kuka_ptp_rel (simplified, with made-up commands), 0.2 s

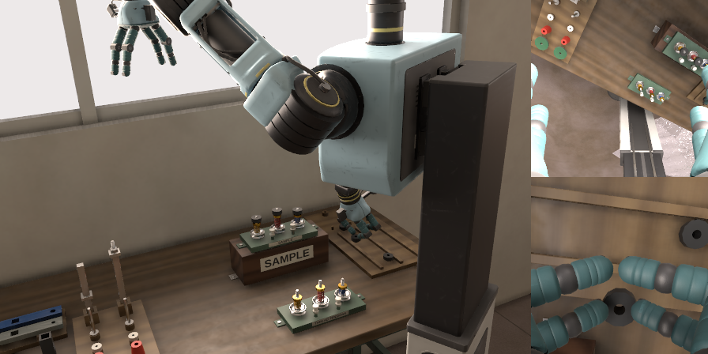R joints 42 63 -100 114 42 -76 -89, 242 -321 70, -13 -32 -94, -92 38 0, 2, tips 19 -11 106, 19 7 105, -19 16 109, -19 -16 109. L joints 131 5 -128 43 -40 101 -62, 559 115 606, 0 0 -100, 0 -100 0, 112, tips 19 66 131, 19 -66 131, -19 -66 131, -19 66 131. Torso joints 832. Base. Camera -323 847 777, 57 -73 -37, -80 -59 -5

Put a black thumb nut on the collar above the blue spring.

R: PTP_REL {A1 0.26, A2 -0.06, A3 0.18, A4 2.10, A5 0.00, A6 -1.80, A7 1.22}
R: GRIP(1.8)
L: PTP_REL {A1 0.02, A2 0.03, A3 0.00, A4 0.06, A5 0.00, A6 -0.02, A7 0.01}
